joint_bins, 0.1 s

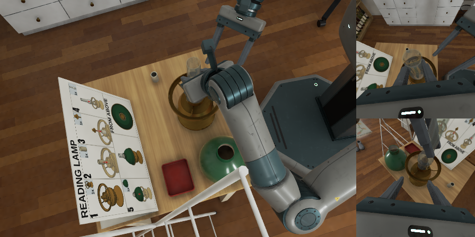R joints 72 35 -61 137 -118 86 46, 530 -31 190, 45 48 -76, 73 -68 0, 82. L joints 69 26 -44 107 -100 90 0, 631 17 242, 22 -60 -77, -94 -35 0, 38. Torso joints 555. Camera 681 417 923, 1 -38 -93, -98 16 -8

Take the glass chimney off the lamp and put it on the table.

128 128 128 128 128 128 128 164 134 126 130 126 131 132 130 64 128
